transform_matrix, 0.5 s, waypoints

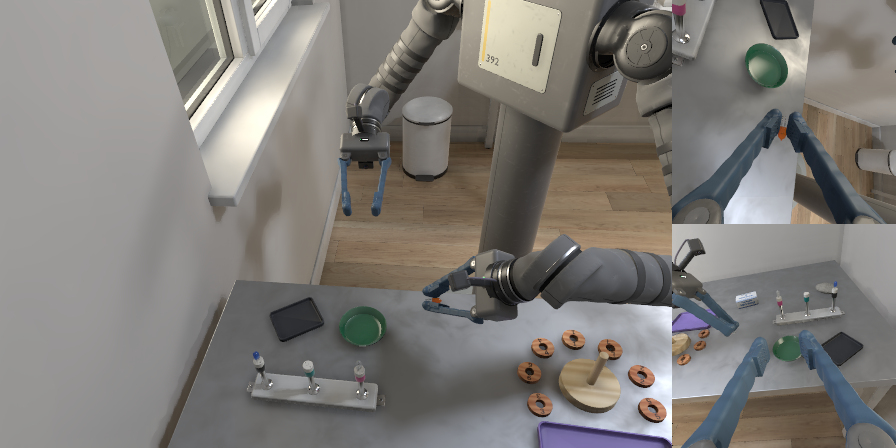R 517 29 989, 60 72 -35, 77 -64 0, 38. L 516 237 913, 25 -67 -70, -60 -67 43, 8. Camera 897 621 1583, -35 -65 -67, -83 54 -9
right matrix: 0.221 0.767 0.602 0.517 0.265 -0.642 0.720 0.029 0.938 0.000 -0.346 0.989; gripper: 0.038
left matrix: 0.760 -0.600 0.250 0.516 -0.313 -0.675 -0.668 0.237 0.569 0.430 -0.701 0.913; gripper: 0.008

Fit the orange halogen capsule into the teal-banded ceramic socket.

right matrix: 0.221 0.767 0.602 0.517 0.265 -0.642 0.720 0.030 0.938 0.000 -0.345 0.988
left matrix: 0.958 -0.152 0.244 0.544 0.053 -0.741 -0.670 0.235 0.283 0.655 -0.701 0.960; gripper: 0.000
